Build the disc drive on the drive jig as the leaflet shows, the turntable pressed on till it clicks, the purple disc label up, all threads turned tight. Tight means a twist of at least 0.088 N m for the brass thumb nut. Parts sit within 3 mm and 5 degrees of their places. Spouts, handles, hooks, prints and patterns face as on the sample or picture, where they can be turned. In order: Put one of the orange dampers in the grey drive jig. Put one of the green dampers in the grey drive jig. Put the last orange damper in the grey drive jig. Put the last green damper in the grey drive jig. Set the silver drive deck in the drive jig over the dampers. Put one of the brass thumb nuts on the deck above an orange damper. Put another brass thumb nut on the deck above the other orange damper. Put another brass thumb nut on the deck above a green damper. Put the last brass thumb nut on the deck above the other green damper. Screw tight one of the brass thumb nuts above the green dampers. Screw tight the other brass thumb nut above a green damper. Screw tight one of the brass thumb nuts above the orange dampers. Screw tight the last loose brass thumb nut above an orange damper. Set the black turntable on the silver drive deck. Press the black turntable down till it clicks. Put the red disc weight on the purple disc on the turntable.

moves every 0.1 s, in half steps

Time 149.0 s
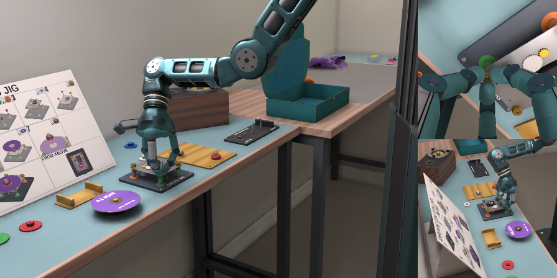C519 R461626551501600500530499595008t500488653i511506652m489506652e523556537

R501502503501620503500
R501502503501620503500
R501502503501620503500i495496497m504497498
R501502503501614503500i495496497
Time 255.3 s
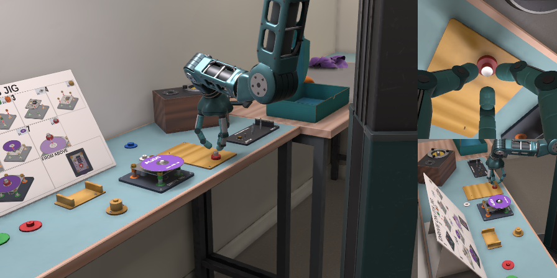C519 R498626594500600500445500417023t500480653i517510652m483510652e530567528

hold
R500510500
R499520502
R497526501
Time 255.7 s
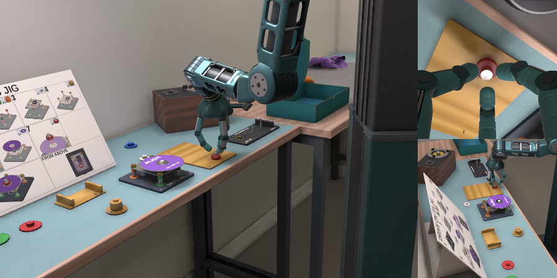C519 R498629594500600500445500417024t500480653i517510652m483510652e530567528

R497522501
R500514500
hold
hold
hold
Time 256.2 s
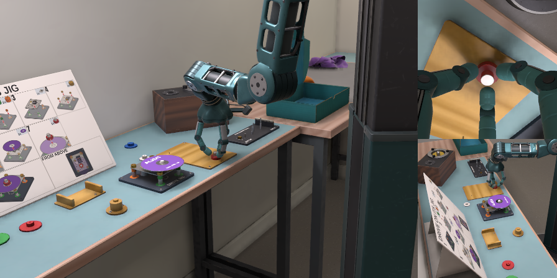C519 R498631594500600500445500417024t500480653i517510652m483510652e530567529

Rt500506500i496498501m504498501
R501502498
Rt500506500i496497500m504498500
Rt500506499i494497499m506497499
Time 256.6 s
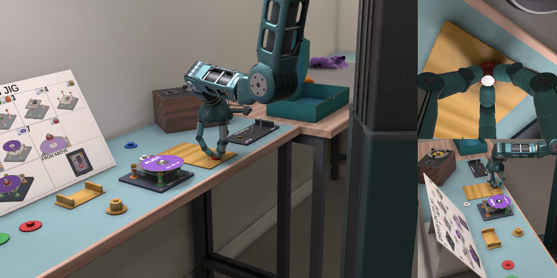C519 R498631594500600500445500417015t500485653i514508653m486508653e530567529

Rt500506500i495497500
Rt500503499i496497498m505497498
R500500500t500505497i492495495m509495495
Rt500505496
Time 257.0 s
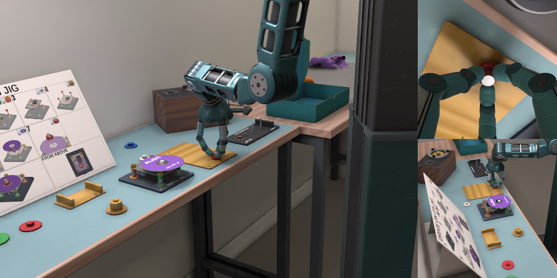C519 R498631594500600500445500417013t500487653i514508654m486508654e530567529

R500490500
R500478500
R498460499
R493446495
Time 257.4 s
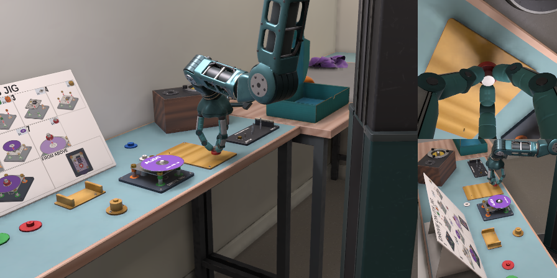C519 R498626594500600500445500417013t500487652i514508653m486508653e530567528

R479436482
R462436466
R444454449498500499500
R431476439
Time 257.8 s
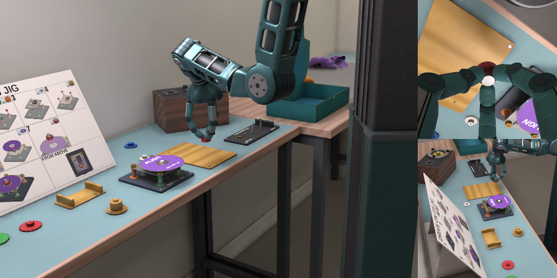C519 R489615586500600500445500417013t500487652i514508653m486508653e528567528

R427494433
R427500433
R427504433
R428504436
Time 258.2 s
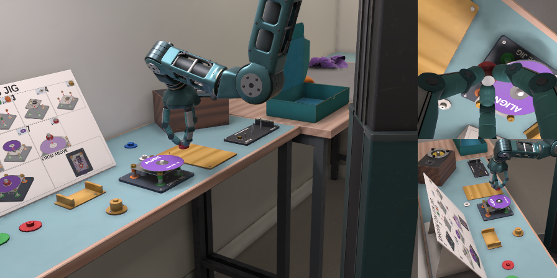C519 R474615573500600500445500417013t500487652i514508653m486508653e523566527

R432502440
R441502446
R457502459
R470500474
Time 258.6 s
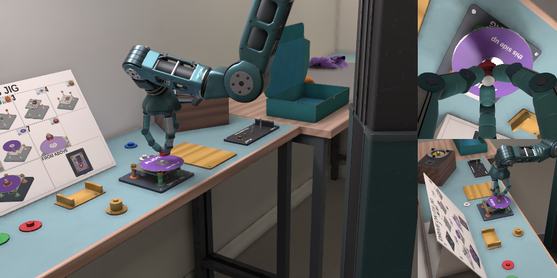C519 R463615563500600500445500417013t500487652i514508653m486508653e516565526

R486500487
hold
hold
hold
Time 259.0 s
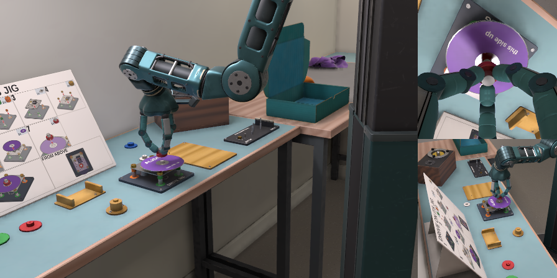C519 R462615562500600499445500417013t500487652i514508653m486508653e514564526

R502508501
R501516503
R501520503
R499516502500502500500
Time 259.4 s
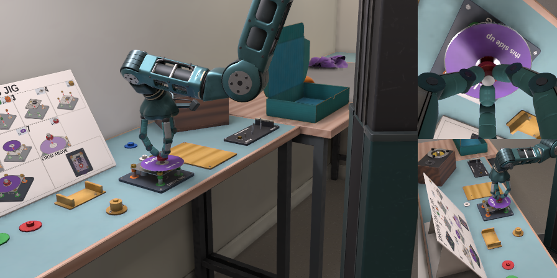C519 R462618562500600499445499417013t500487652i514508653m486508653e514564526

R500514500
R500512500
R500508500
hold
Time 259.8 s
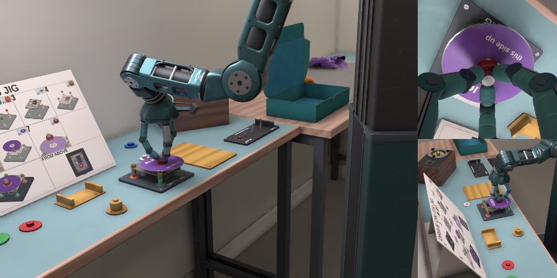C519 R462620562500600499444499417013t500487652i514508653m486508653e514564526

hold
hold
Rt500502498i494497496m506497496
R502500501t500491500i504503498m496503498
Rt500479501i515509500m485509500
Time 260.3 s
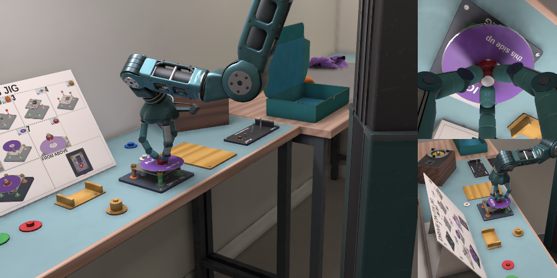C519 R462620562500600499444499417018t500482652i515509652m485509652e514564526

R500496500t500476501i519511500m481511500
R500486500
R500470500502500501500
R506450496504500506500
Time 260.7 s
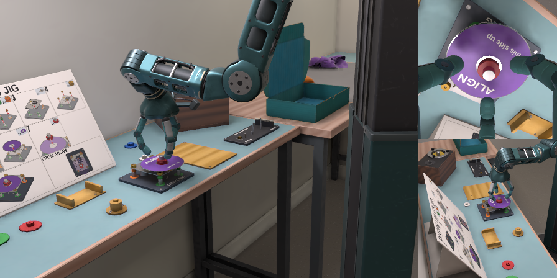C519 R462616562499600500444500417059t500462652i532519652m467519652e515564526

R515432491508500512500
R526418485514500523500
R532412481518500530500
R535420480518500530500
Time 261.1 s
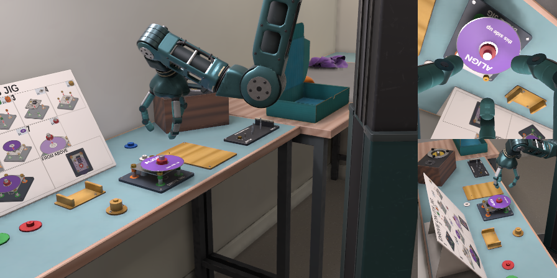C519 R467599559483598510444499417060t500461652i533519652m467519652e524567522

R529430484515500526500
R520450489511500520500
R512466492507500514500
R506484496504500506500
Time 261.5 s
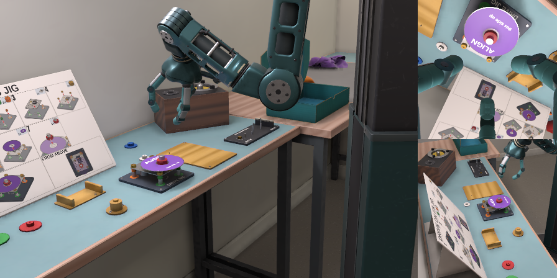C519 R470590557470594517444497417060t500461652i533519652m467519652e533568519

hold
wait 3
R498500499
R497500501
hold
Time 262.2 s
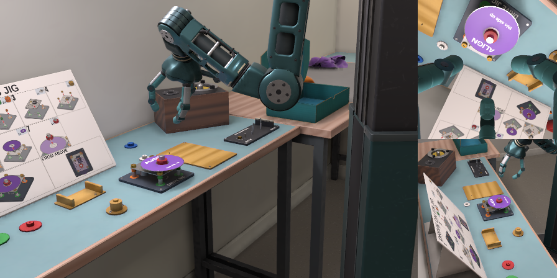C519 R470590557470594517444498417060t500461652i533519652m467519652e533568519

hold
hold
hold
hold
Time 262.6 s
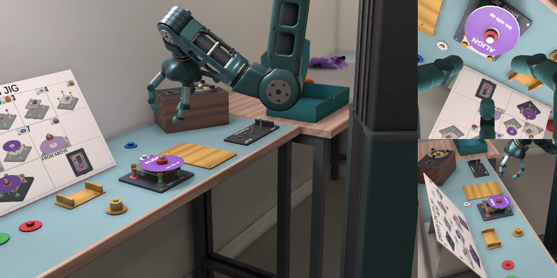C519 R470590557470594517444497417060t500461652i533519652m467519652e533568519

hold
hold
hold
hold
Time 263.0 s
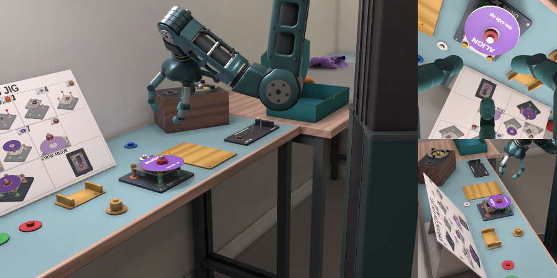C519 R470590557470594517444497417060t500461652i533519652m467519652e533568519

done
